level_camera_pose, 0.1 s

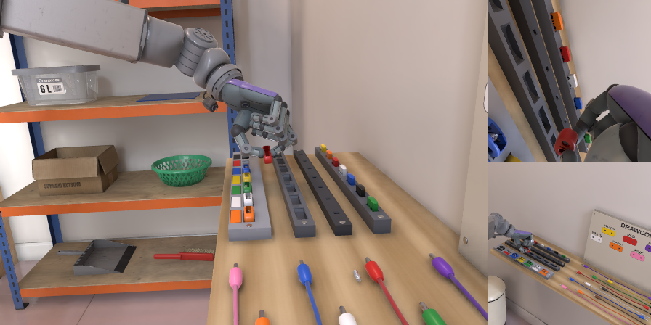R 29 160 573, 1 78 -63, 100 0 1, 0, tips 17 37 103, 19 59 104, 7 33 71, -8 29 65, -17 31 58. Base. Camera 212, -1 28 96, 100 5 0
R507540393501578437600500501000t500500500i500500500m500500500r500500500l500500500 B500500500

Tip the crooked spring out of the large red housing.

R504541400500567426600501501000t500504498i501495497r500500499l501500501
